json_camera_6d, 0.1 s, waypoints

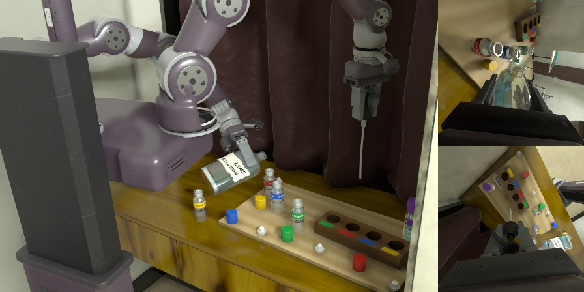R 340 -80 1142, 5 91 42, -89 23 -39, 30. L 87 63 1380, 36 81 -46, 3 -50 -86, 56. Base. Camera 770, -6 -91 -42
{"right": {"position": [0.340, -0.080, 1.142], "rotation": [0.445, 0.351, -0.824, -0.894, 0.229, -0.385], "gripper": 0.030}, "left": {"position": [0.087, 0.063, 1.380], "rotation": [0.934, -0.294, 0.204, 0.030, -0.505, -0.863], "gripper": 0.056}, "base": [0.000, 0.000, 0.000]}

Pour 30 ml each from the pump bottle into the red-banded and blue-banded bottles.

{"right": {"position": [0.340, -0.080, 1.143], "rotation": [0.451, 0.350, -0.821, -0.891, 0.230, -0.391], "gripper": 0.023}, "left": {"position": [0.088, 0.064, 1.379], "rotation": [0.942, -0.249, 0.227, 0.070, -0.513, -0.856], "gripper": 0.046}, "base": [0.000, 0.000, 0.000]}
